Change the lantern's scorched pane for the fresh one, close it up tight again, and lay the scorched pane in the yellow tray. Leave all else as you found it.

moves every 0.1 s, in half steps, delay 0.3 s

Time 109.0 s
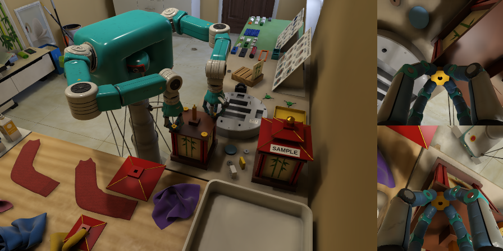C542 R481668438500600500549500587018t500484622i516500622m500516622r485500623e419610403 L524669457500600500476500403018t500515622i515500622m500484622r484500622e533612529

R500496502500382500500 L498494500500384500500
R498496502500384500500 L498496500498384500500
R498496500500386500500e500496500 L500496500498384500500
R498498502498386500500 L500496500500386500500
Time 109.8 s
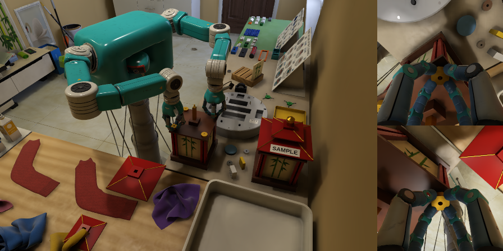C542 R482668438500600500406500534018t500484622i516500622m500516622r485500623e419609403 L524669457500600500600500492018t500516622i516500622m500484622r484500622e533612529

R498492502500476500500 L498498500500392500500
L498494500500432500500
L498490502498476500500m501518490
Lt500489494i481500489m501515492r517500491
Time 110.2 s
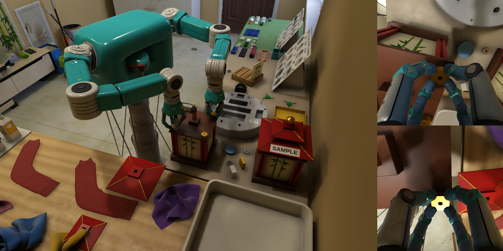C542 R482668438500600500407500464018t500484622i516500622m500516622r485500623e419609403 L524669457500600500571500571018t500516622i516500622m500484622r484500622e533613529

Lt500491496i484500491m501511494r514500493
L500496502m501511494
Rm499479488 Lm501512494
Lm501512494
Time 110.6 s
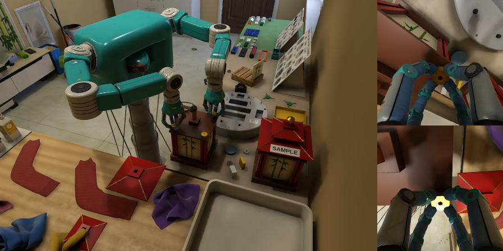C542 R482667438500600500407500462018t500484622i516500622m500516622r485500623e419609403 L523668457500600499546500589018t500516622i516500622m500484622r484500622e533613530

R498494500 L498494500500502500500m501512495
R498486500500510500500 L498486502500510500500m502512495
R500478500500526500500 L496478502500522500500m502512495
R508474498500560500500 L490476503502552500500m502512494
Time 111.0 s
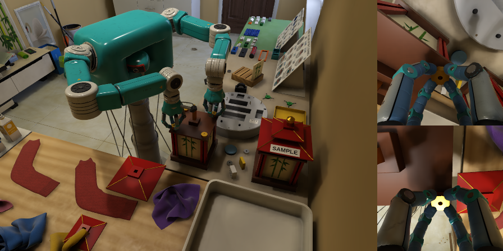C542 R482667438500600500407500463018t500484622i516500622m500516622r485500623e419609403 L524668457500600499546500589019t500516623i516500622m500484622r484500622e533613530

R518478495500590498500 L480478507502582500500m502512494
R530492492498604498500e520494509 L467492512500596500500m502512494
R535506490500608500500e523498511 L463506514500600498500t500489494i482500489m502514492r516500491
R528516492500606500500e522504509 L469518512500596498500t500488493i479500488m502516491r518500490
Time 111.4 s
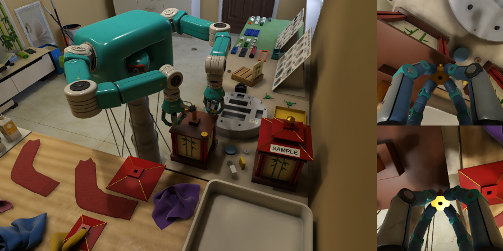C542 R482664438500600500401500485018t500484622i516500622m500516622r485500623e419608403 L523665458500600500563500578019t500516623i516500622m500484622r484500622e533611529

R518524493500594500500 L480524507500584500500t500486492i478500486m502518490r520500488
R508522496500562498500m499479487r522500487 L490524503502554500500m502518490
R502518500500532498500m499479488 L494518502502526500500t500489494i481500489m502514493r517500491
R498510502498512500500m499479488 L496508502500510500500t500491496i484500492m502511495r514500493
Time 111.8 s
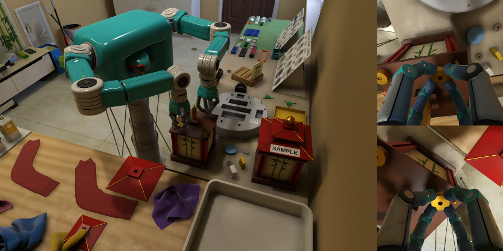C542 R489665435500600500420500560018t500484622i516500622m500516622r485500623e424607406 L516666460501600500599499516018t500516622i515500622m500484622r484500622e534612530

Rm499479488 Lm502511495
R498496502500500500500 Lm502511495
Rm499479488 Lm502511494
Rt500510495i486500493m499483491r517500491 Lt500493497i487500494m502509496r511500495
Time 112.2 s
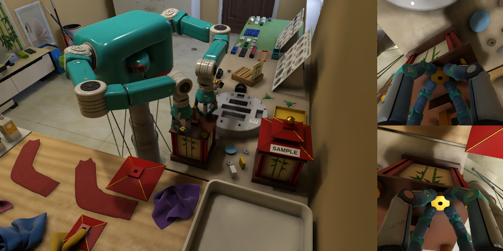C542 R490669435500600500442500581018t500484622i516500622m500516622r485500623e425610406 L515670460500600500599500489019t500516622i516500622m500484622r484500622e533614530

Rt500504498i495500498m500494497r506500497 L500498502500498500500t500498499i495500498m501503499r504500499
Rt500499500i501500500m500501500r499500500 L500498500500496500500t500501500i501500500m500499500r499500500
R500498500500498500500t500498500i502500500m500502500r498500500 L500498500500496500500t500502500i502500500m500498500r498500500
R500498500500496500500t500497500i503500500m500503500r497500500 L498494502t500503500i503500500m500497500r497500500
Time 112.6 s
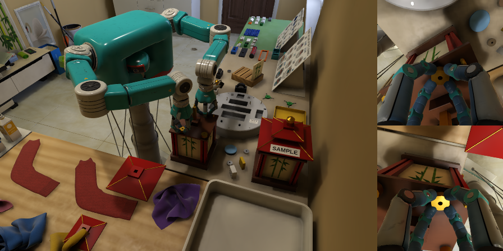C542 R490669435500600500442500582018t500484622i516500622m500516622r485500623e425610406 L515670460500600500599500489019t500516623i516500623m500484622r484500622e534614530

Rt500496500i504500500m500504500r496500500 L498480502500502500500t500504500i504500500m500496500r496500500
R498492502t500491500i509500500m500509500r490500500 L498466504500514500500t500508500i509500500m500491500r491500500
R498480502500502500500 L491462518500548500500t500508500
R500466500500510500500 L482466533500586500500m500494501
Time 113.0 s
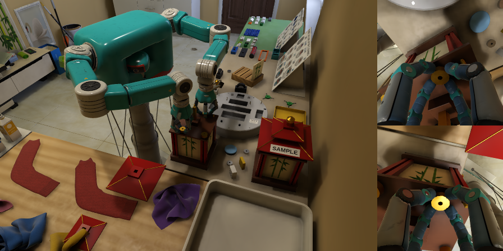C542 R490669435500600500441500581023t500482622i518500622m500519623r482500623e425610406 L515670460500600500600500491024t500518623i518500623m500482622r481500623e534614530

R506462492500546500500i503500500r497500500 L478478537500606500500
R515462483500582500500t500499501i501500501 L474490535500612500500i502500500
R525472475500602500500e512480509 L474498529502614500500
R531484474500608500500 L477498521502614500500
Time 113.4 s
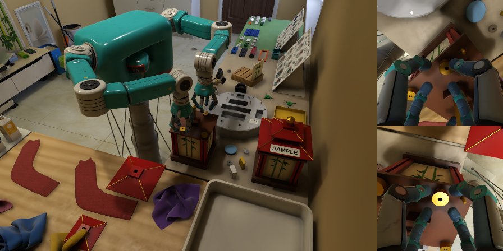C542 R490666435500600500443500582040t500474623i526500622m500526623r473500623e425608406 L513663464500600500590500457040t500527623i526500623m500474622r474500623e536610533

R531492480498608498500 L479498515500612500500
R525494485498608498500 L479498511500614500500
R523494489500610498500 L482496507502614500500
R520494493500610498500e515492511 L482496505502614500500
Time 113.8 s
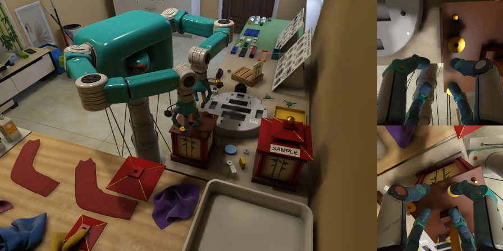C542 R496660430500600500510500600042t500473623i527500623m500528623r472500623e427605408 L508662470500600500528500404042t500528623i528500623m500473623r473500623e538610536

R520494495500610500500e517492513 L482496503500614500500
R520492499500610500500e515494513 L482498503500614500500
R518496501500608498500e513496511 L482498501500614500500
R518494499500610498500e513496511 L482496499500614500500
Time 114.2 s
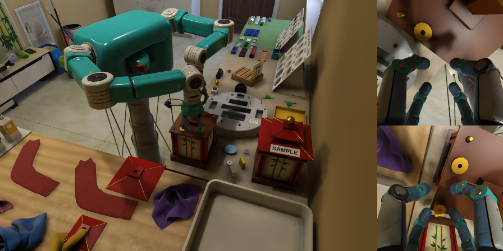C542 R501660427500600500580500560042t500473623i527500623m500528623r472500623e431604410 L504662471500600500446500416042t500528623i528500623m500473623r473500623e538610535

R516494501500610500500e513494513 L482498499500614500500
R516494503500608500500 L482498499500614498500
R516496505500610498500 L482496497500614498500
R514496503498610498500 L484496495502614500500
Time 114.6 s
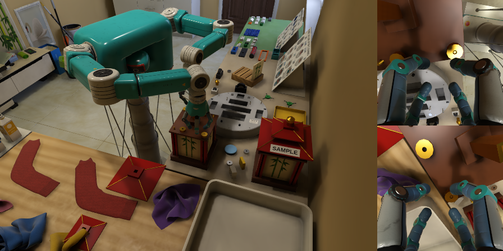C542 R506659426500600500598500482042t500473623i527500623m500528623r472500623e435603413 L501662471500600500401500486042t500528623i528500623m500473623r473500623e537610534

R512498503498610498500e511494511 L484498495502614500500
R512500505500610498500e511492511 L484498495500614500500
R510502503500610498500e510498509 L484496495500612500500
R506506502500610500500e508498508 L484496495502608500500
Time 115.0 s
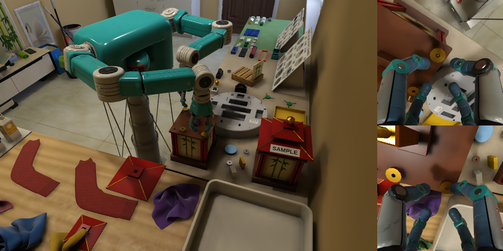C542 R509658427500600500554500416042t500473623i527500623m500528623r472500623e438602416 L497662471500600500424500565042t500528623i528500623m500473623r473500623e535610532

R504506502500608498500 L486496497502586498500
R502508502500604498500 L490498499500558498500
R500508502500582498500 L496498500500530500500
R500506500500554500500 L498498500
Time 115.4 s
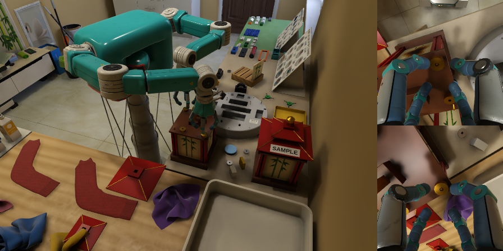C542 R512660427500600500475500403042t500473623i527500623m500528623r472500623e441601418 L494662469500600500497500600042t500528623i528500623m500473623r473500623e533610530

R498502500500526500500
hold
R498496502
hold
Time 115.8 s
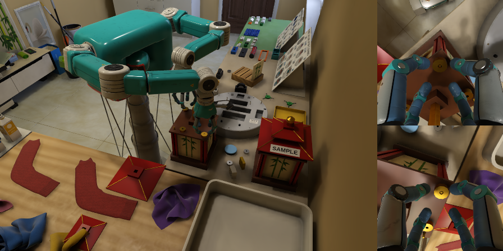C542 R512662427500600500424500435042t500473623i527500623m500528623r472500623e441602418 L493662469500600500525500597042t500528623i528500623m500473623r473500623e533610529

R498498502500502500500
R498508500500510500500 L500502502498504500500
R496520498500516500500 L498510500498510500500
R496528498500512500500 L498524500500512500500
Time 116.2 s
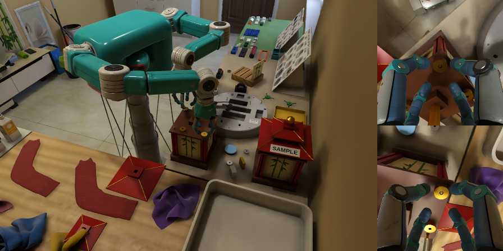C542 R512662427500600500422500438042t500473623i527500623m500528623r472500623e441602418 L493662469500600500525500597042t500528623i528500623m500473623r473500623e533610529

R498528500500506500500 L498532500500512500500
R498518502 L498528502500508500500
L498518502
hold
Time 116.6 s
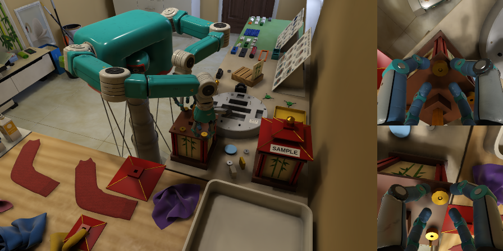C542 R512667426500600500417500445042t500473623i527500623m500528623r472500623e441604418 L493666469500600500531500595042t500528623i528500623m500473623r473500623e533611529

L498500500
hold
hold
R498496500500498500500t500505500i496500500m500497500r504500500 Lt500497500i496500500m500504500r504500500
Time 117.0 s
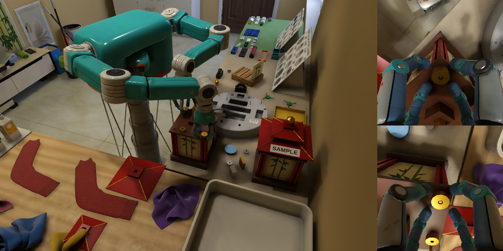C542 R512669427500600500416500445042t500473623i527500623m500528623r472500623e441606418 L493670469500600500533500594042t500528623i528500623m500473623r473500623e533614529

R498496500500494500500t500513500i488500500m500489500r512500500 Lt500489500i489500500m500512500r511500500
R498498502500492500500t500513500i488500500 L500498502500498500500i489500500m500512500r511500500
R500498502500484500500t500506499i489500499m500489500r511500500 L500498502500494500500t500489500i488500500m500511500r511500500
R498496502500446500500t500501499i494500499m500495500r506500500e500496500 L498498502500492500500t500496498i492500497m500508496r508500497e500502500
R496498502500406500500t500502499i498500499m500499500r501500500 L498496500500484500500t500489493i483500490m500518489r516500490e500504500
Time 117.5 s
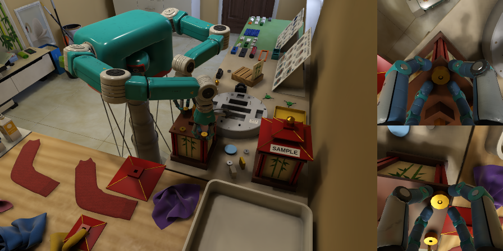C542 R512669426500600500418500443029t500480624i522500624m500523623r478500623e441606417 L493670469500600500533500594030t500522623i523500623m500478624r478500623e533614529

R498496502500388500500t500512495i486500493m500489494r512500493 L498498500500446500500t500482488i474500482m500527481r526500482
R498496502500386500500t500519491i477500486m500480488r521500487 L498496502498406500500t500480488i473500481m500528481r528500481
R498496502500384500500t500518490i475500485m500479487r522500486e500502498 L498494502498388500500t500482489m500526482r526500482
R498496502498384500500t500517491i476500486r521500488 L498494502498386500500i475500483r526500483
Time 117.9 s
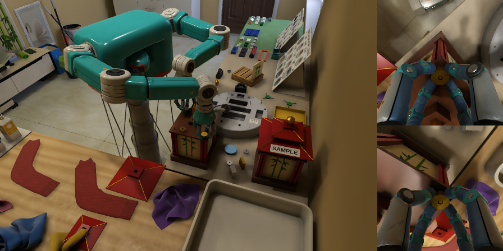C542 R512669426500600500455500411022t500482624i518500624m500517623r483500624e441606417 L493670469500600500521500598020t500517622i517500622m500484622r484500622e533615529

R498494502498384502500m500479488r521500488 L496494500500384500500
R498494502500384502500t500517491i476500486 L496494500500384502500
R498496502500384502500t500518490i474500484m500477486r523500486e498504500 L496494500498384502500
R496494502500384500500 L496492500498384500500
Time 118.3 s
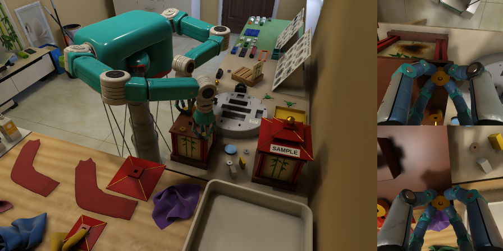C542 R512669426500600500538499408018t500485623i517500623m500516622r485500622e441607417 L493670469500600500443501582018t500516621i516500622m500485622r484500622e533615530

R496494502500384500500i475500485 L496492500498384500500e498506498
R496496502500384502500t500520488i472500482m500475483r525500483 L498494500498384500500e498510498
R498496502500384502500t500522487i470500480m500472481r528500481 L498494500498384500500
R496494502500382502500t500522486i469500479m500471480r528500480e498500500 L498494498498382500500
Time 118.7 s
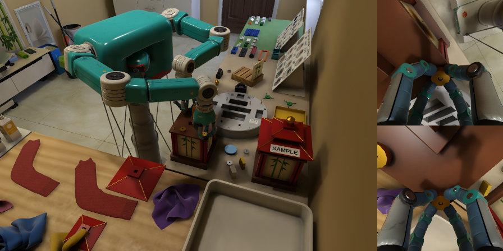C542 R512669426500600500595500470018t500485623i516500623m500516622r485500623e440608417 L493670469500600500400500509018t500516621i516500621m500485622r484500622e533616529

R496494502500384500500 L498494498498384500500
R496494502500384500500 L498494498498384500500
R498494504500384500500 L498492500498384500500
R498494504500384502500e500500502 L498492500498384500500
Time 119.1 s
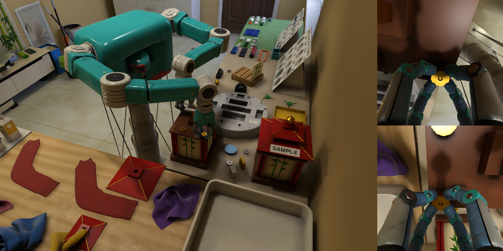C542 R512669426500600500585500553018t500485623i516500623m500516622r485500622e440609417 L493670469500600500428500430018t500516621i516500621m500485622r484500622e533618530

R496494504500384502500 L498494500498384500500
R498494504500384500500 L498494500498384500500e498514500
R496494504500384500500 L498494500500384500500
R496494504500382500500e502496500 L498494500500382500500
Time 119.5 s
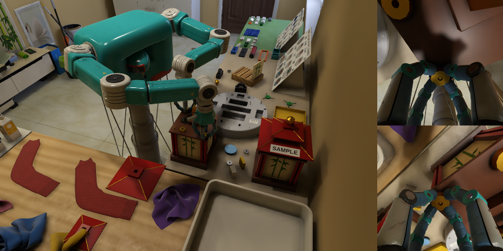C542 R512669426500600500514500599018t500485623i516500623m500516622r485500622e440610417 L493670469500600500507500400018t500516621i516500621m500485622r484500622e533619530

R496494504500384502500 L498494500498384500500
R496494504500384500500 L498494500498384500500
R498494502500384500500 L500494500498384500500
R498494502500392502500 L500494500500384500500e498516500
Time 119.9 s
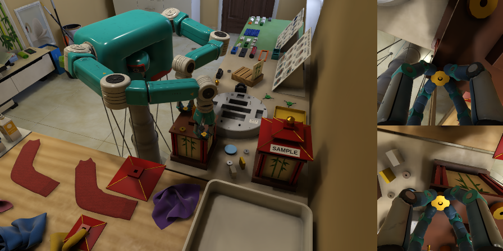C542 R512669426500600500434500575018t500485623i516500623m500516622r485500622e440610417 L493670469500600500581500441018t500516621i516500621m500485622r484500622e532621530

R498494502500434500500 L498494502500386500500
R498494502500476500500 L498494502500394500500
L498494502500432500500
hold
